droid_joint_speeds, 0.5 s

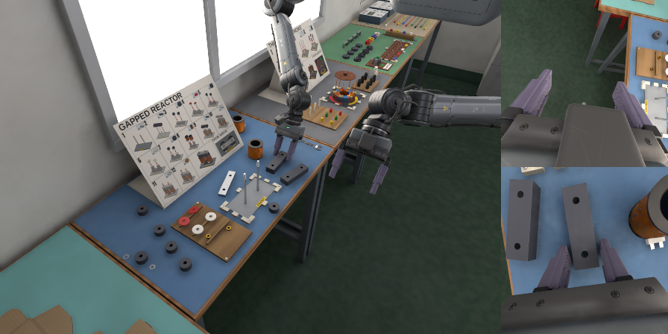R joints 7 60 -69 101 3 -38 -104, 338 -321 21, 47 2 -88, 3 -100 0, 45. L joints 34 16 -69 94 19 -75 51, 563 0 238, 71 1 -71, 0 -100 0, 94. Torso joints 607. Base. Camera 1183 131 799, -61 -44 -66, -57 82 -1

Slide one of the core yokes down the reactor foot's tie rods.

[0.00, -0.01, 0.00, -0.01, 0.00, 0.01, 0.00, 0.74, 0.00, 0.00, 0.00, 0.00, 0.00, 0.00, 0.00, 0.00, 0.000, 0.000, 0.000, 0.000]
